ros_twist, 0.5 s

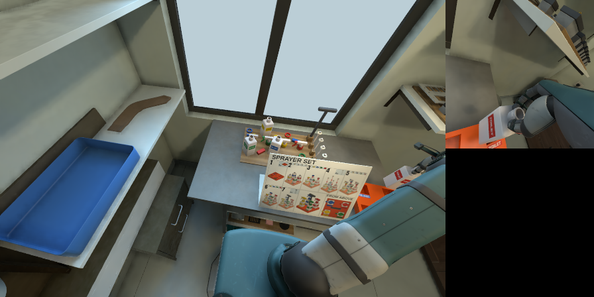R 519 -558 247, 0 1 -100, 62 -79 -1, 17, tips 15 29 124, 24 62 125, 6 61 126. Base. Camera 14 186 855, 60 11 -79, 19 -98 0

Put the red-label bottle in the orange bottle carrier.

twist: {linear: {x: -0.023, y: -0.068, z: -0.092}, angular: {x: 0.00, y: 0.00, z: -0.08}}
gripper: {position: 0.002}
thumb: {thumb_x: 0.000, thumb_y: 0.000, thumb_z: 0.000}
index: {index_x: 0.000, index_y: 0.000, index_z: 0.000}
middle: {middle_x: 0.000, middle_y: 0.000, middle_z: 0.000}
cmd_vel: {linear: {x: 0.000, y: 0.000}, angular: {z: 0.000}}
